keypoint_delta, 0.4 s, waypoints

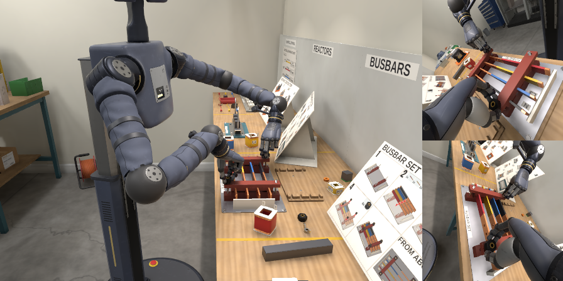R 54 523 988, -1 100 0, 66 1 75, 22, tips 14 28 124, 24 64 125, 6 65 126, -10 43 56, -22 41 51. L 230 524 1208, 0 100 0, 43 0 90, 21, tips 16 -29 124, 24 -65 125, 6 -65 125, -10 -42 56, -22 -42 51. Base. Camera 1464, 0 36 93, 100 1 0

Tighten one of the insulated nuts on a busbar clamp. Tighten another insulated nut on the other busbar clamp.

R499500500502501531500500467t503516495i498491497m499490496r500500500l501499500 L499499499506500473493500530t499485496i499508498m500508497r500499499l500500500
